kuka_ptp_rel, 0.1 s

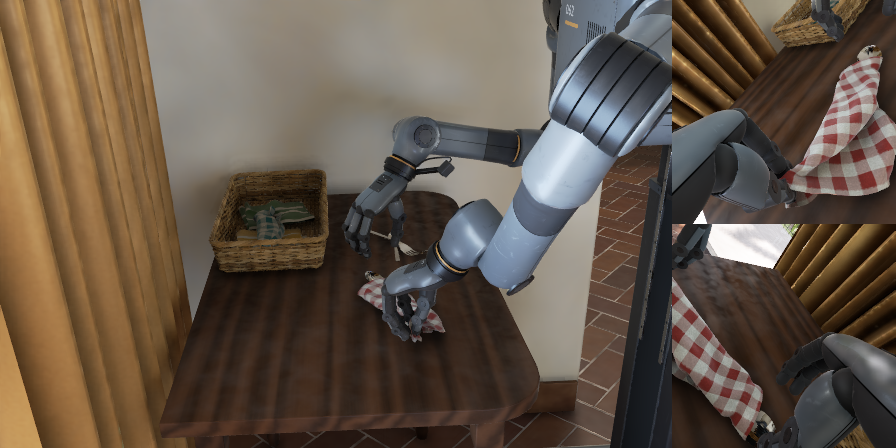R joints -11 13 -8 116 -156 68 159, 443 -108 91, 0 0 -100, 87 49 0, 52, tips 17 12 123, 27 81 125, 6 81 125, -16 82 121. L joints 69 69 -126 121 -18 -35 115, 413 134 64, -1 -5 -100, -89 45 -1, 0, tips 13 -39 124, 23 -47 123, 6 -51 126, -13 -48 121. Torso joints 723. Base. Camera 537 1063 648, -1 -92 -40, -100 3 -4

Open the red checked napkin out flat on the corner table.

R: PTP_REL {A1 0.06, A2 0.01, A3 0.06, A4 0.11, A5 0.05, A6 0.18, A7 0.03}
L: PTP_REL {A1 0.83, A2 1.71, A3 -0.92, A4 0.45, A5 -1.42, A6 1.51, A7 0.26}
SET_torso({t1 -1.1})
